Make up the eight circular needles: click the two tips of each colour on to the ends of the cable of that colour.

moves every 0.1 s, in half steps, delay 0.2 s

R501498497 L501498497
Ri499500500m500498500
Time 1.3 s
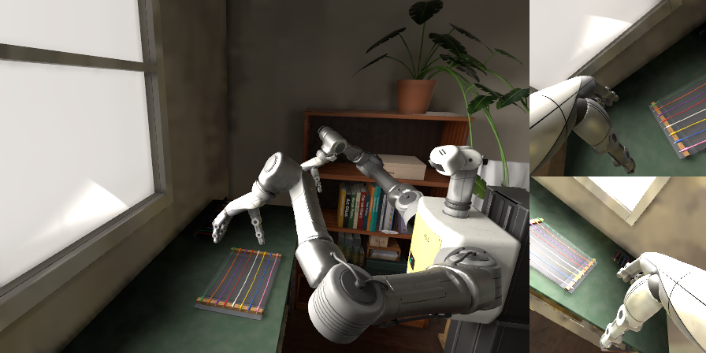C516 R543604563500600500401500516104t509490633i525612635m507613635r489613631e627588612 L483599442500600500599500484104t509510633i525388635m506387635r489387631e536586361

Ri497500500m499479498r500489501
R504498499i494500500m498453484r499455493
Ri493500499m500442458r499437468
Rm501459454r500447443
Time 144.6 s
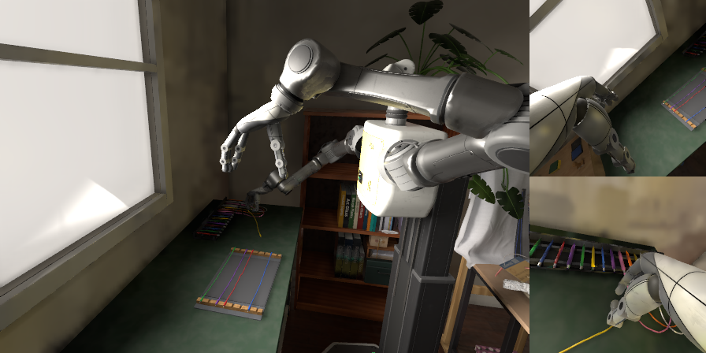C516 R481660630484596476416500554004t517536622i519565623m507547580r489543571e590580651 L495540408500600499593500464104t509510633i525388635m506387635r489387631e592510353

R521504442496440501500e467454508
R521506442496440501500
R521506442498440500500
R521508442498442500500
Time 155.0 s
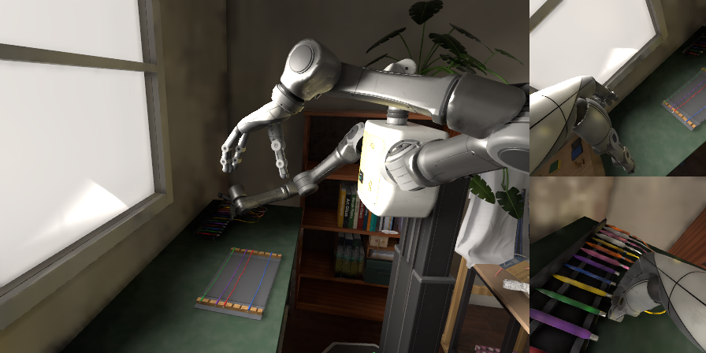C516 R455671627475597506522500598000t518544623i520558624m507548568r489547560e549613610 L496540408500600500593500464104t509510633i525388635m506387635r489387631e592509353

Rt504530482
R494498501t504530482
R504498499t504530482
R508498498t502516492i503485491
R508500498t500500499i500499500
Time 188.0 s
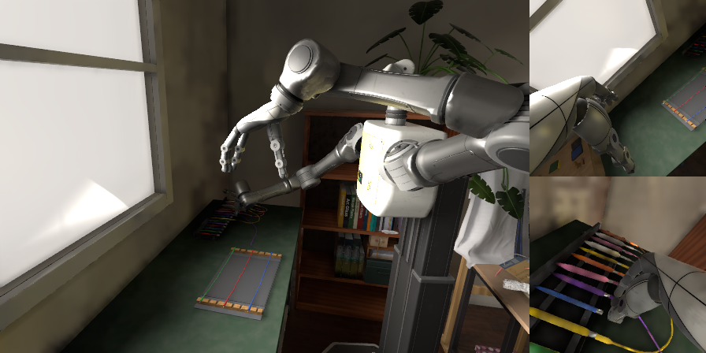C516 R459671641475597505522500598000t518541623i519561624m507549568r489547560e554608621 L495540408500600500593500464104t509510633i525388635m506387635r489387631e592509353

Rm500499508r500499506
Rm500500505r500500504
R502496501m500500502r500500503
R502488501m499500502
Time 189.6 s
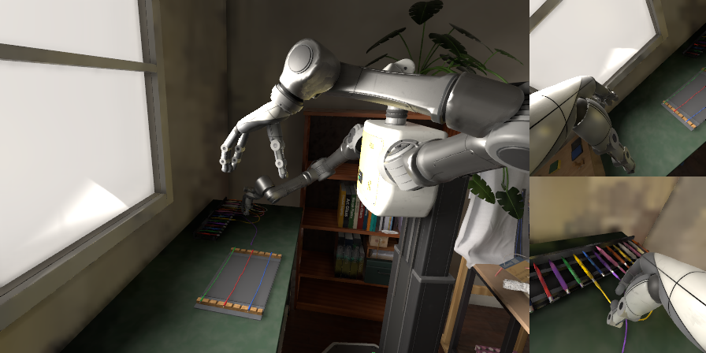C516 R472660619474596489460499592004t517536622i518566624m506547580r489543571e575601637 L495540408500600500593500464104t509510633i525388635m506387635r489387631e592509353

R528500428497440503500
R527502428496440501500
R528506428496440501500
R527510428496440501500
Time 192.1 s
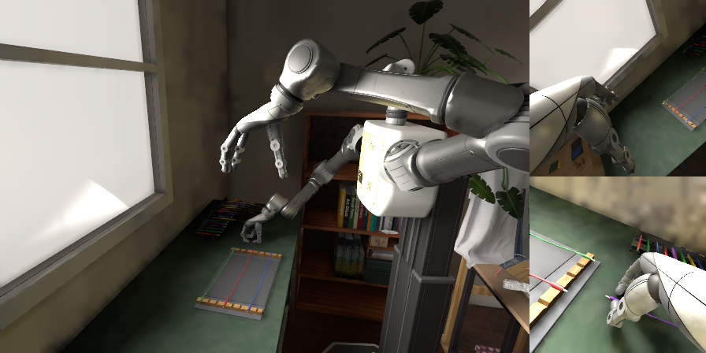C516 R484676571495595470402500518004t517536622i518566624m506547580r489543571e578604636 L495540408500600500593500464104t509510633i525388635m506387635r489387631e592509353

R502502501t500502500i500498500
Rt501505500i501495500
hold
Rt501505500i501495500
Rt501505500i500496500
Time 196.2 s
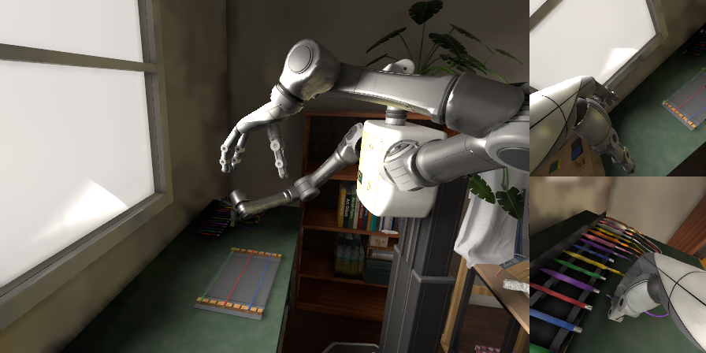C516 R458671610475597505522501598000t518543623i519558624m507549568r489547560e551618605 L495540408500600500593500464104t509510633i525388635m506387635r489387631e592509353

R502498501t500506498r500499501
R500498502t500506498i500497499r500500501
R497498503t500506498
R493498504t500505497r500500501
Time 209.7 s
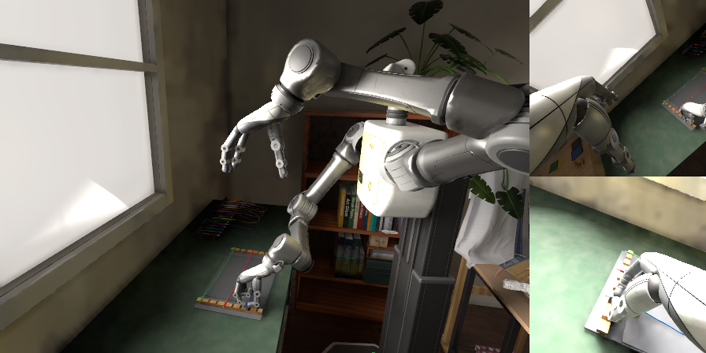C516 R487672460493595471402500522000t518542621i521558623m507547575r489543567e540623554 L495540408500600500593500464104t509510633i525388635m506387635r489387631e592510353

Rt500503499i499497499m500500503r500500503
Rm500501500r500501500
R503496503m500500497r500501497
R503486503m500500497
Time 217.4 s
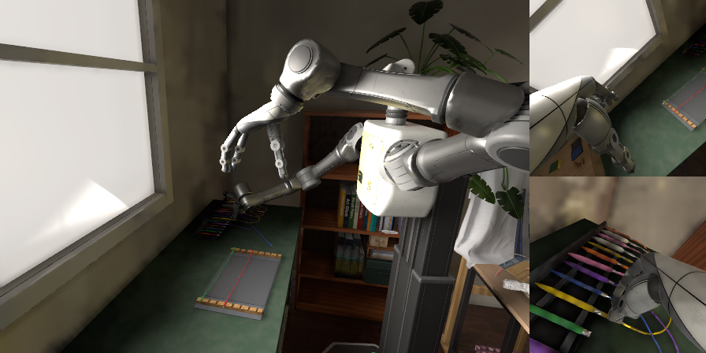C516 R459671634475597505516500599000t518542622i520557623m507548570r489546563e554609619 L495540408500600500593500464104t509510633i525388635m506387635r489387631e592509353

R484498502t501524488i504478485
R484498504t501527486i505476482m500500499
R482498504t502529483i506474479
Rt503529484i506474480
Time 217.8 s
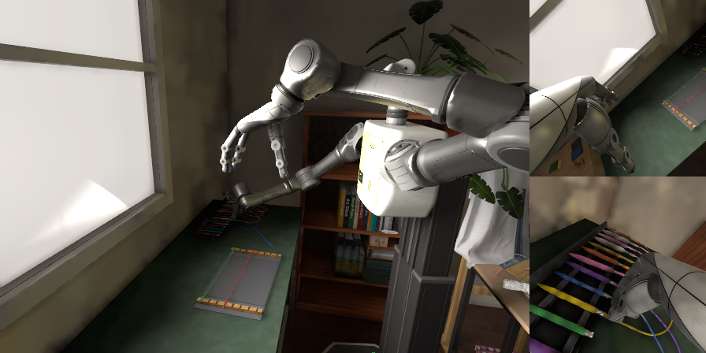C516 R458671634475597504517500599000t518542622i520557623m507549568r489546561e553609619 L495540408500600500593500464104t509510633i525388635m506387635r489387631e592509353

R490498500t503529484r500500499
Rt503529484
Rt503529484
R492496502t503529483
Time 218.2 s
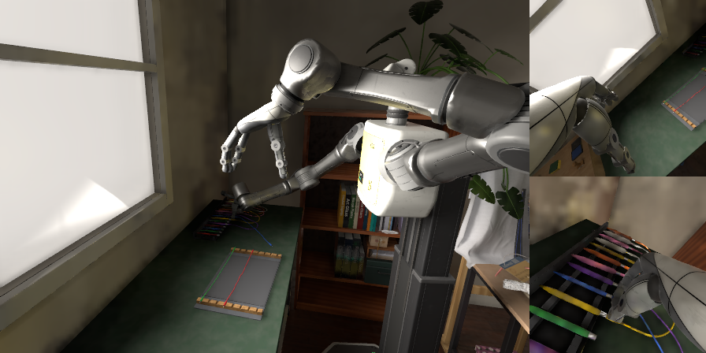C516 R456671635475597505517500599000t518543622i520557623m507549568r489546561e551609618 L495540408500600500593500464104t509510633i525388635m506387635r489387631e592509353

R500496500t503529483
R506498499t502521490i504480487
R506500501t500506498i501494497
Rt500499500i500501500
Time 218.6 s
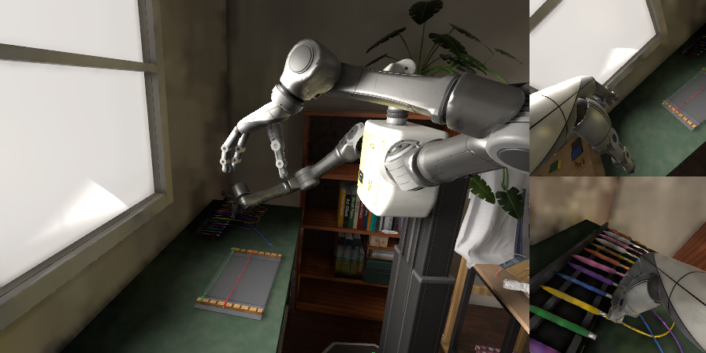C516 R456671634474597504516500599000t518543622i520557623m507549568r489546560e552609618 L495540408500600500593500464104t509510633i525388635m506387635r489387631e592509353

hold
Rt500499500i500501500
Rt500499500i500501500
Rt499496500i499503500
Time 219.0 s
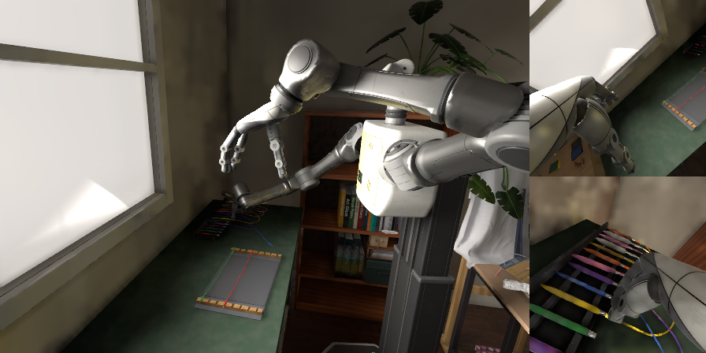C516 R457671634474597504516500599000t518542622i520558623m507549568r489546560e553609619 L495540408500600500593500464104t509510633i525388635m506387635r489387631e592509353

Rt499495500i499506500m500499504r500499504
Ri499506500m500498507r500497506
Rm500498508r500497507
Rm500500507r500499506
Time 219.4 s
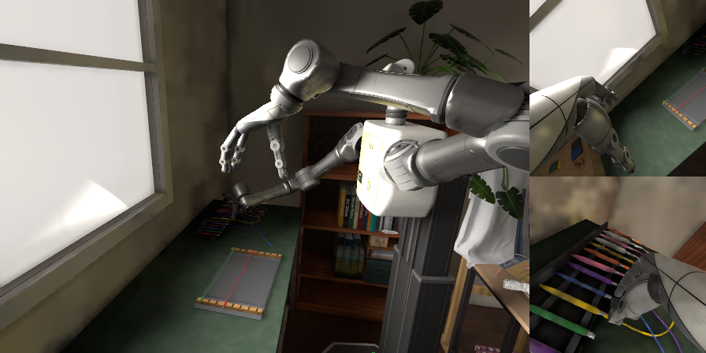C516 R457671634474597504516500599000t518538622i519561623m507548568r489546561e553609619 L495540408500600500593500464104t509510633i525388635m506387635r489387631e592509353

Rm499500505r500500505
R502496500
R502486500m500500502r500500502
R504478499
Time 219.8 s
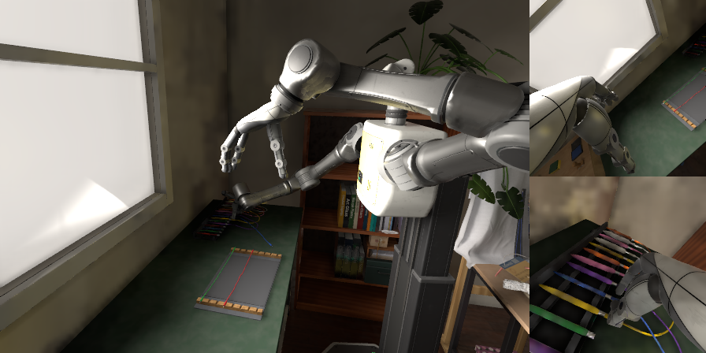C516 R457671634474597504516500599003t517536623i518565624m507547578r489544569e553609619 L495540408500600500593500464104t509510633i525388635m506387635r489387631e592509353

R511474495
R519472492500494500500
R529474483500474500500e538488540
R535476473500454502500e558480556
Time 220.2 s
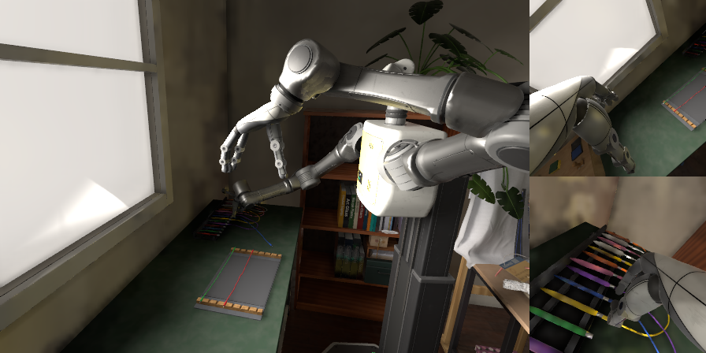C516 R458667634474597505516500599003t517536623i518566624m507547580r489544571e554608620 L495540408500600500593500464104t509510633i525388635m506387635r489387631e592509353

R541480466499442502500e571476559
R544482461498438500500e573470557
R545488457498436500500e568464554
R543492453499436502500e563458549
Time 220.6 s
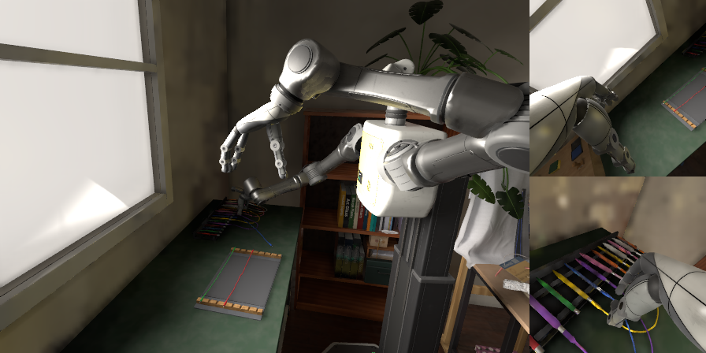C516 R465662628473596497487499599004t517536623i518566624m507547580r489544571e566605631 L495540408500600500593500464104t509510633i525388635m506387635r489387631e592509353

R541494454497436503500
R541494454496436501500
R541496454496436501500
R540498452496434501500
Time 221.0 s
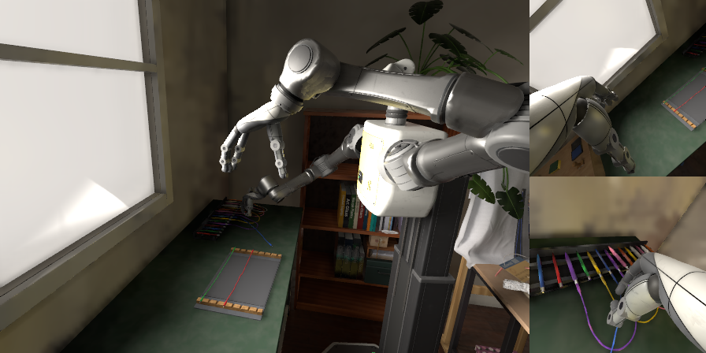C516 R474660618477596485443499582004t517536623i518566624m507547580r489544571e580596642 L495540408500600500593500464104t509510633i525388635m506387635r489387631e592509353

R540500452496434501500e519446528
R538500452496436501500e506444525
R536500451496436501500e497446521
R536502451496436501500e483446516
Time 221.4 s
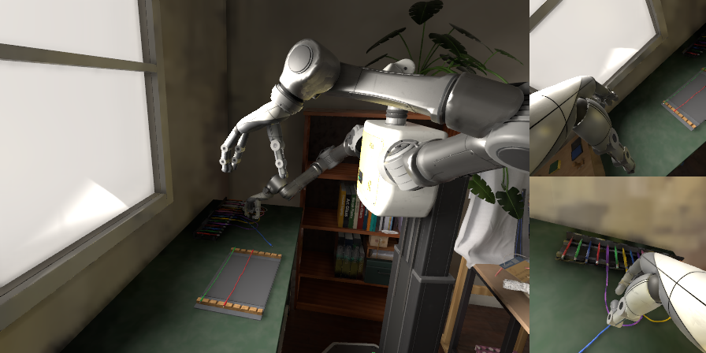C516 R483660607487596475411500546004t517536623i518566624m507547580r489544571e587586648 L495540408500600500593500464104t509510633i525388635m506387635r489387631e592509353

R538504450496434499500
R537506448496434499500
R535508449496436499500
R534510451496440499500
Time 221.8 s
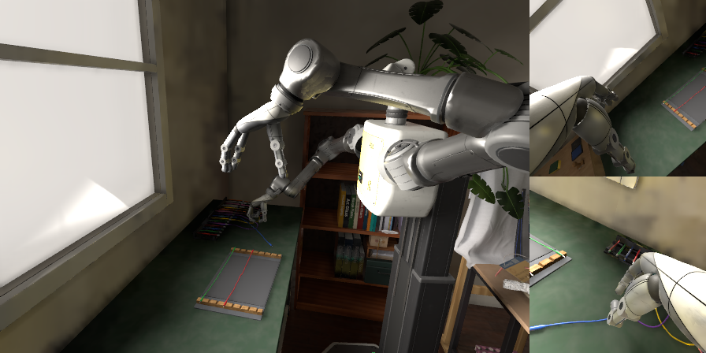C516 R491661595500595470400500499004t517536623i518566624m507547580r489544571e584574652 L495540408500600499593500464104t509510633i525388635m506387635r489387631e592509353

R533510457498452499500
R532510462498466499500
R528510469498482499500
R522508479500494500500
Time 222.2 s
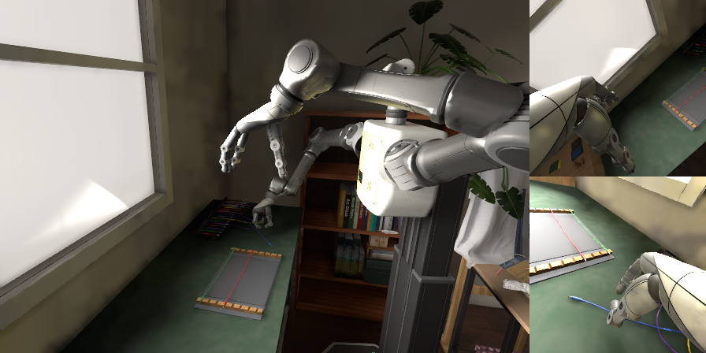C516 R499664585513595471409500458004t517536623i518566624m507547580r489544571e571563652 L495540408500600499593500464104t509510633i525388635m506387635r489387631e592509353

R514506489
hold
hold
hold
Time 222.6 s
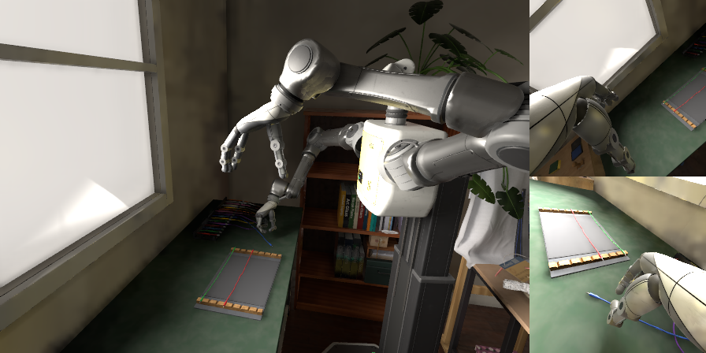C516 R503666580516595472413500451004t517536623i518566624m507547580r489544571e570564651 L495540408500600500593500464104t509510633i525388635m506387635r489387631e592509353

hold
R502498500
R501498498
R501498498
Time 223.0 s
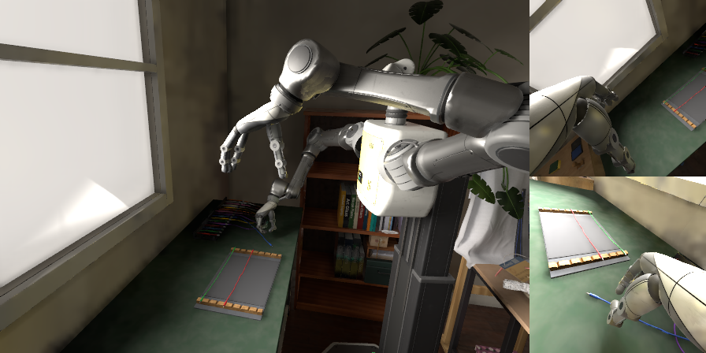C516 R503666580516595472413500451004t517536623i518566624m507547580r489544571e569564651 L495540408500600500593500464104t509510633i525388635m506387635r489387631e592509353

hold
hold
R506512482
R511524467
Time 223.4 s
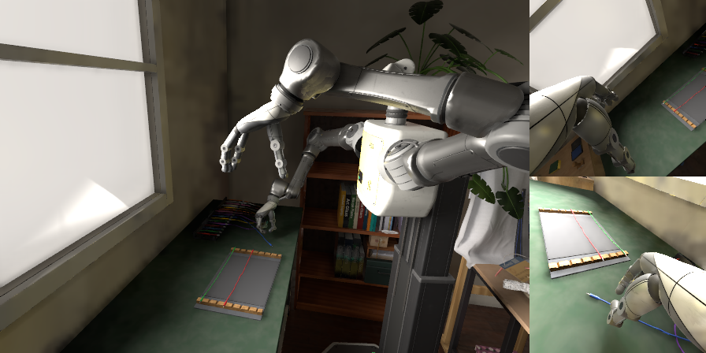C516 R503666580516595472413500451004t517536623i518566624m507547580r489544571e569564651 L495540408500600500593500464104t509510633i525388635m506387635r489387631e592509353

R513530460502500501500
R512528462
R512526471502502501500
R510522481
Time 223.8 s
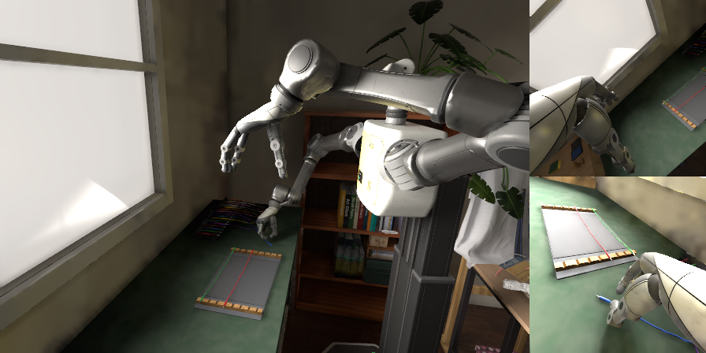C516 R505672572516595473413500451004t517536623i518566624m507547580r489544571e571575649 L495540408500600500593500464104t509510633i525388635m506387635r489387631e592509353

R506518490500500502500
R501514498
R502508500
hold
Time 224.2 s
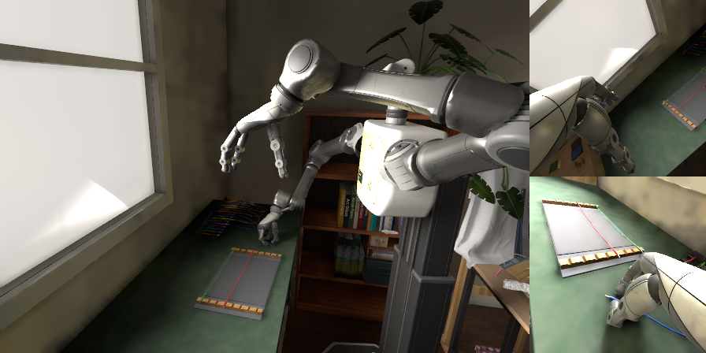C516 R506676569515595474413500451004t517536623i518566624m507547580r489544571e572580647 L495540408500600500593500464104t509510633i525388635m506387635r489387631e592509353

hold
Rt500501500i500499500
Rt501505500i501496500
hold
Ri500496500
Rt501504501i500496501
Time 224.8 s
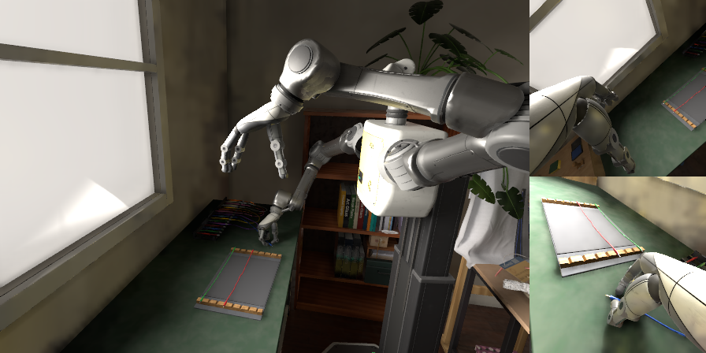C516 R506676569515595474413500451002t518538622i519564623m507547580r489544571e573581647 L495540408500600500593500464104t509510633i525388635m506387635r489387631e592509353

Rt501504501i500496501
Rt500504500i500496500
Rt500502499i500499499
Rt501504497i501496497m500500498r500500498
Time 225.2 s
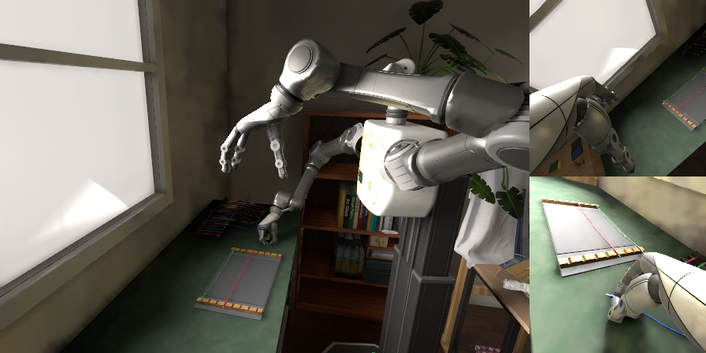C516 R506676569514595474413500451000t518543623i519559624m507547580r489544571e573581647 L495540408500600500593500464104t509510633i525388635m506387635r489387631e592509353

Rt500504498m500500497r500500497
R502500501t501505498i501495498m500500497r500500497
R502492501t500505499m500500497r500500497
R502484500t500505499m500500497
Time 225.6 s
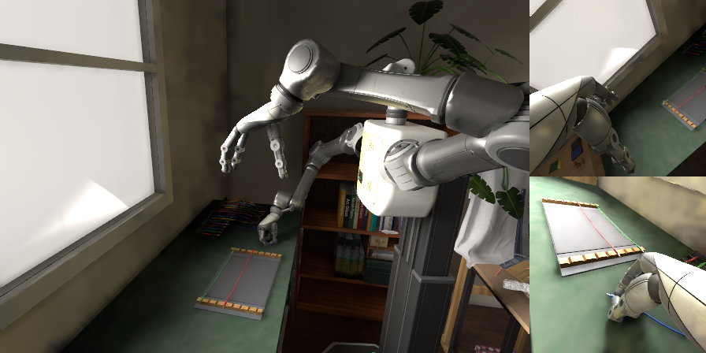C516 R506676569515595474413500451000t519543622i520559623m507547578r489544569e573581647 L495540408500600500593500464104t509510633i525388635m506387635r489387631e592509353

R502476500m500500497r500501497
R502472500t500504498i500497498m500500497
R502480501m500500497r500501498
R502490500m500501498r500501498
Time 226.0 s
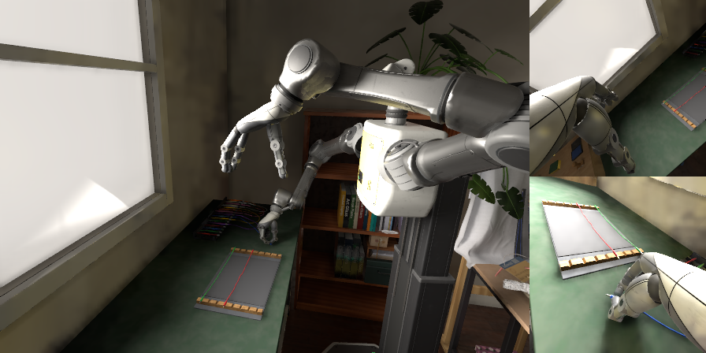C516 R506674569515595473413500451000t518544622i520558623m507547574r489544566e573579648 L495540408500600500593500464104t509510633i525388635m506387635r489387631e592509353

Rm500501498
hold
R500496502
R492480508
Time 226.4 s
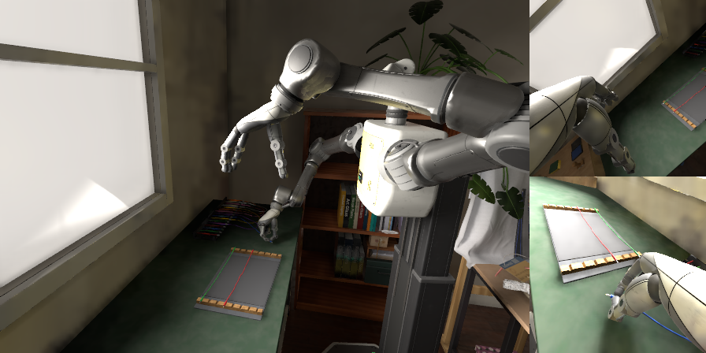C516 R506671569515595474413500451000t518543622i519559623m507548571r489545563e573577649 L495540408500600500593500464104t509510633i525388635m506387635r489387631e592509353

R480462519
R461454534500502500500
R448456541500508500500
R453470536502530500500
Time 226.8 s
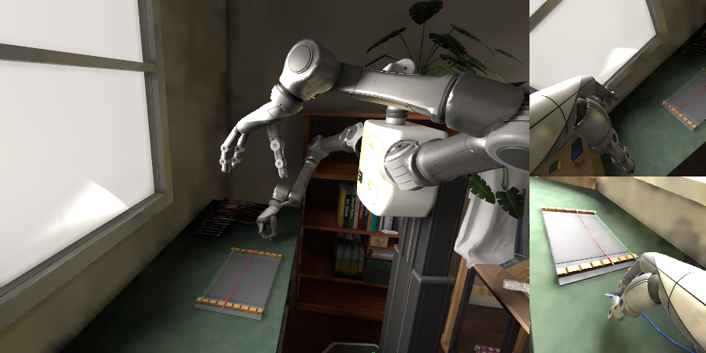C516 R504667571515595473413500451000t518543622i519559623m507548570r489545563e571572650 L495540408500600500593500464104t509510633i525388635m506387635r489387631e592509353

R466486528502552500500
R473496527502560501500t500505498i501495499r500500499e554574496
R473500527502564501500t500506498i501495498m500500499r500501498e544576488
R470504523502564501500t500507497i501494497m500501498e532580478
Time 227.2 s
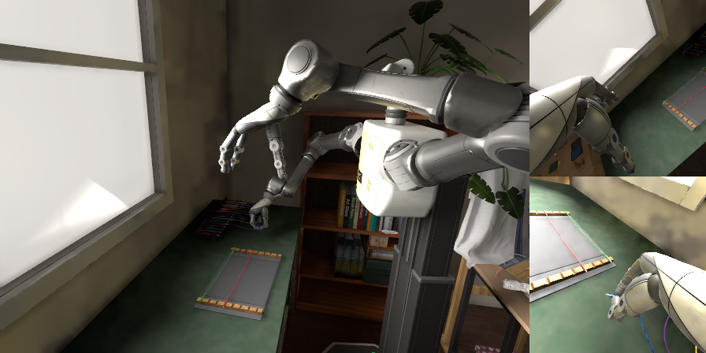C516 R493661579510595472404501470000t518543622i519559623m507548570r489545563e573571650 L495540408500600500593500464104t509510633i525388635m506387635r489387631e592509353

R468508522502564501500t501509497i501493497e522580470
R470510519502564501500t501510496i502492496r500500499e508578465
R471512517502564501500t501510496m500500499e496578458
R471514517502564501500t501510495i502491495e487576452
